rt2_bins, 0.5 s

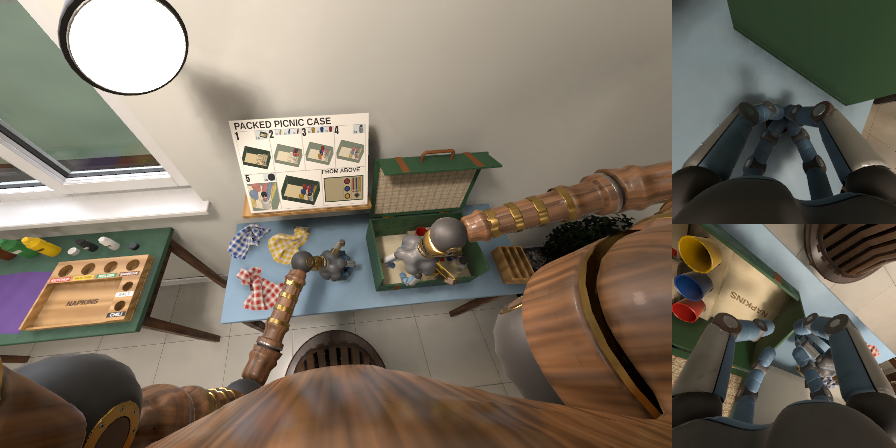R 371 -280 268, 14 10 -99, 15 98 12, 46, tips 0 -33 179, 32 0 179, 0 33 179, -32 0 178. L 478 -119 51, 16 -66 -74, -26 -75 61, 4, tips 0 13 178, 12 0 178, -2 -11 176, -13 2 178. Base. Camera 104 -12 1007, 53 -7 -84, -13 -99 0

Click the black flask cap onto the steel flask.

0 128 128 128 128 128 128 196 128 128 128 128 128 128 128 128 128 128 128 128 124 153 152 147 113 100 237 128 132 129 133 128 129 128 120 129 122 128 129 128 128 128
